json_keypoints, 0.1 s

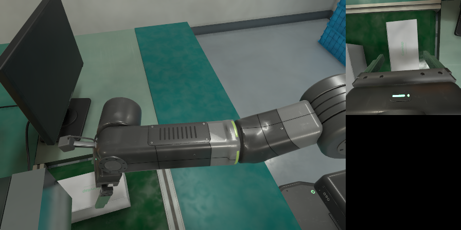R 840 -196 859, 41 2 -91, 5 -100 0, 110. Camera 718 93 1411, -15 -63 -76, -97 23 0
{"arm": {"points": [791.8, -198.3, 968.6, 837.1, -131.2, 858.8, 843.8, -261.0, 859.1]}}

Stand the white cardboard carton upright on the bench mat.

{"arm": {"points": [806.5, -198.8, 943.6, 852.3, -131.2, 834.3, 859.0, -261.0, 834.1]}}
